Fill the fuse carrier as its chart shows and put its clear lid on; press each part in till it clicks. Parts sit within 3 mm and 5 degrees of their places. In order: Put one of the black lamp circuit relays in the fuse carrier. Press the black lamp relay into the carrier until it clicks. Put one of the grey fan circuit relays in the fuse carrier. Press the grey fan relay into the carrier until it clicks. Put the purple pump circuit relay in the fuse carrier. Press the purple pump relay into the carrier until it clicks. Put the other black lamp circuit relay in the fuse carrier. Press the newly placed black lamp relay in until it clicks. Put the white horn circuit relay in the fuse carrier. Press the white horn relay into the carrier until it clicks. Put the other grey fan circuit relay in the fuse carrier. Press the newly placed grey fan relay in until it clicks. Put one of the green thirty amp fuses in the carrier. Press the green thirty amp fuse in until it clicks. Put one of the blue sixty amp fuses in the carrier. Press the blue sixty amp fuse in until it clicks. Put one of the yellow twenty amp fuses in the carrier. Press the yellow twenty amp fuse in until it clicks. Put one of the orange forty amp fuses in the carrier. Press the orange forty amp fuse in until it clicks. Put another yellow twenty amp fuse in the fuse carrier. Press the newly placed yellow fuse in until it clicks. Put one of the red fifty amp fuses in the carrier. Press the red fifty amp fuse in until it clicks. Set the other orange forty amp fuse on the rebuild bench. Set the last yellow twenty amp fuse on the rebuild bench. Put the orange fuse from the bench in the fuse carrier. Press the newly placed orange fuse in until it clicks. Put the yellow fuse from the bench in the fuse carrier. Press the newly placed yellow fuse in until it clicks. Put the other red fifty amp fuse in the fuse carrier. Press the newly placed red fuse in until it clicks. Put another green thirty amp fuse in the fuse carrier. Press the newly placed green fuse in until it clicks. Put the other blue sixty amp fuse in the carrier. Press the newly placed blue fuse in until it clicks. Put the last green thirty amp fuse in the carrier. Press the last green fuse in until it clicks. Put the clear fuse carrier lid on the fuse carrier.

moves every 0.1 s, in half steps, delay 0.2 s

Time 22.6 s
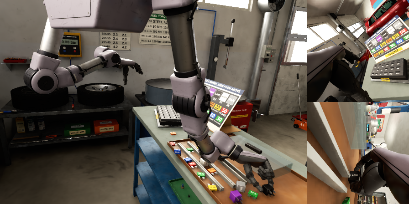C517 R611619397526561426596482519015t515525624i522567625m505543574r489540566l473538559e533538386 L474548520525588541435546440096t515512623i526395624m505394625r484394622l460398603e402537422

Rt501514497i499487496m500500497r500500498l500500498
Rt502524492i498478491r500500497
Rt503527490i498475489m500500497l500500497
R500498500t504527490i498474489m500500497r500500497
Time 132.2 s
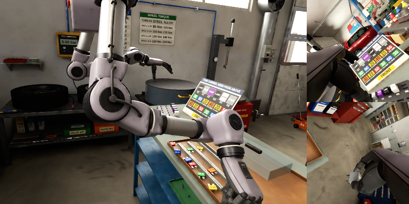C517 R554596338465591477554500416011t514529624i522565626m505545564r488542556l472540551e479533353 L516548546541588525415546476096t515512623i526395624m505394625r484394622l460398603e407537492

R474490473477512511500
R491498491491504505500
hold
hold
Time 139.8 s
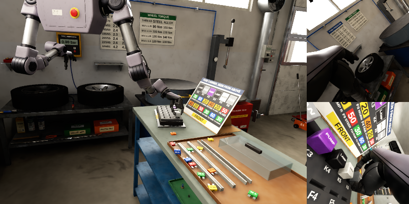C517 R544605543510579439599484495016t513526624i522568625m505545563r488543556l472541551e483537506 L341548627498588548478546414096t515512623i526395624m505394625r484394622l460398603e333537506

R500498500t501500500i500499500m500500506r500499505l500498505
R500484500m500500506r500499505l500499504
R500470500r500499504
R502466500m500500503r500499503
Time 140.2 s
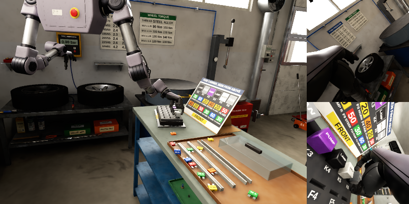C517 R544605543510579439599484495022t514521624i523572626m505544570r488541562l473537557e483537506 L341548627498588548478546414096t515512623i526395624m505394625r484394622l460398603e333537506

R498472498
R483484492
R470494486
R469502484
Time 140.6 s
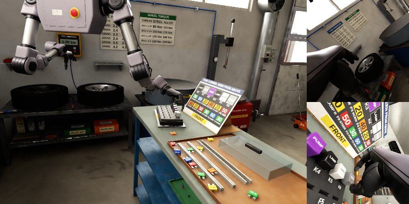C517 R544599543510579439599484495021t515522624i523571626m505544574r489540566l473537559e485536503 L341548627499588548478546414096t515512623i526395624m505394625r484394622l460398603e333537506

R478504491
R489508496
R496514499
R498514500
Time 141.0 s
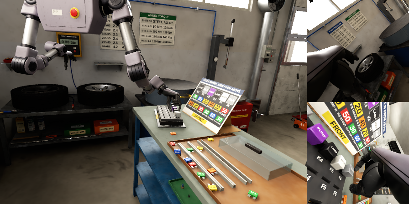C517 R539599540510579439599484495021t515522624i523571626m505544574r489540566l473537559e482536499 L341548627498588548478546414096t515512623i526395624m505394625r484394622l460398603e333537506

R498512500
R496514499
R495516497
R495518497
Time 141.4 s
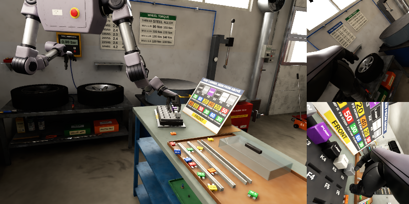C517 R539601540510579439598483495021t515522624i523571626m505544574r489540566l473537559e481537500 L341548627498588548478546414096t515512623i526395624m505394625r484394622l460398603e333537506

R493520497
R493522495
R493522493
R494520499
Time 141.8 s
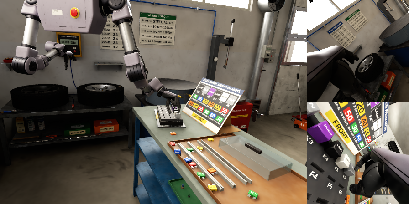C517 R538602540511578439598482495021t515522624i523571625m505544574r489540566l473537559e480537501 L341548627499588548478546414096t515512623i526395624m505394625r484394622l460398603e333537506

R490518503
R492518503i500501501
R492518499501500508500
R494518499
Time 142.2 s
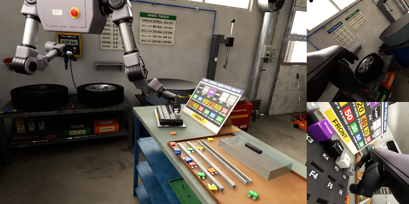C517 R538603540512578438598481495021t515522624i523571625m505544574r489540566l473537559e479537501 L341548627499588548478546414096t515512623i526395624m505394625r484394622l460398603e333537506

Ri500501501
hold
hold
R496496501
R500472502
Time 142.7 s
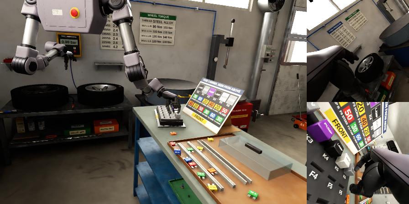C517 R538603540511578438598481494021t515521624i523571625m505544574r489540566l473537559e479537502 L341548627499588548478546414096t515512623i526395624m505394625r484394622l460398603e333537506

R504450501
R506444499
R500464500
hold
